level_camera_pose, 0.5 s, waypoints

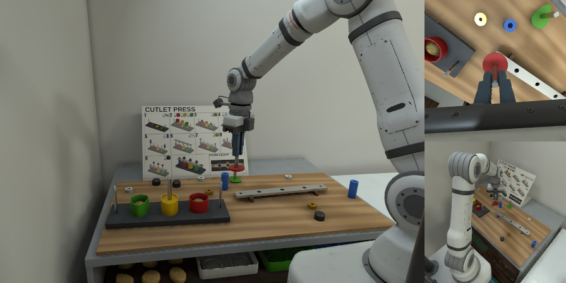R 88 291 870, 0 100 1, 60 -1 80, 11. Base. Camera 469, 1 29 96, 100 -3 0
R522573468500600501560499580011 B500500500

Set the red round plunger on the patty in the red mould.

R496571444500600500560500580000
